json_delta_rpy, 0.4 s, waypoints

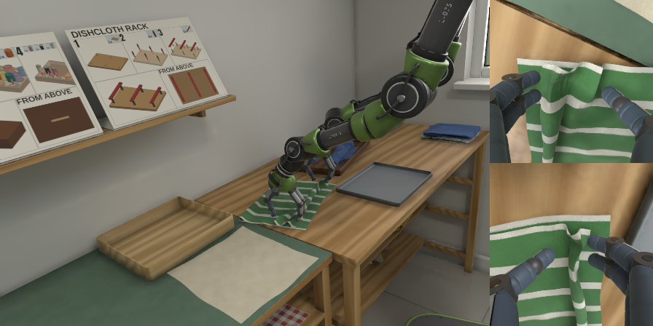R 552 -168 39, -2 0 -100, -100 3 2, 36, tips 0 -27 145, 12 26 146, -12 26 147. L 578 130 38, -2 0 -100, 100 0 -2, 67, tips 0 43 145, 12 -42 147, -12 -41 147. Base. Camera 140 1135 635, 46 -82 -35, -89 -45 -12

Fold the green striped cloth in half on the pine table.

{"right": {"position": {"x": 10.9, "y": -0.4, "z": -9.8}, "rotation": {"roll": 0.0, "pitch": 0.2, "yaw": 0.1}, "grip": 0.29, "thumb": {"thumb_x": 0.0, "thumb_y": -1.1, "thumb_z": 0.3}, "index": {"index_x": 0.0, "index_y": 0.4, "index_z": 0.1}, "middle": {"middle_x": 0.0, "middle_y": 1.0, "middle_z": 0.1}}, "left": {"position": {"x": 9.6, "y": -0.7, "z": -9.4}, "rotation": {"roll": -0.1, "pitch": 0.3, "yaw": 0.4}, "grip": 0.54, "thumb": {"thumb_x": 0.0, "thumb_y": 0.3, "thumb_z": 0.0}, "index": {"index_x": 0.0, "index_y": -0.4, "index_z": 0.0}, "middle": {"middle_x": 0.0, "middle_y": -0.4, "middle_z": 0.0}}, "base": {"forward": 0.0, "left": 0.5, "turn_left": 0.0}}
